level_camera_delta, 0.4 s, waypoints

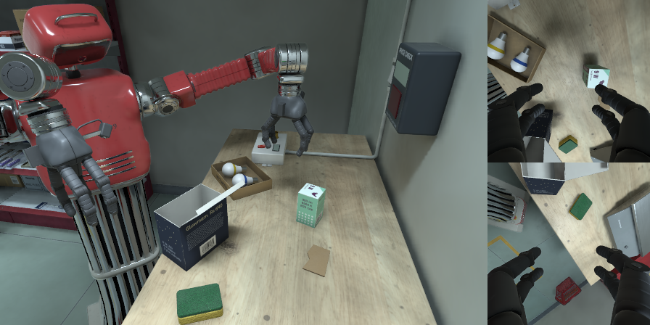R -284 333 441, 23 95 -19, 73 -30 -61, 84, tips 18 -50 147, 18 50 147, -18 50 147, -18 -51 146. L 112 378 779, 0 100 0, 83 0 -55, 79, tips 19 48 147, 18 -48 146, -18 -48 147, -18 47 146. Camera 606, -1 48 88, 100 2 0

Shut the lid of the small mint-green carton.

done
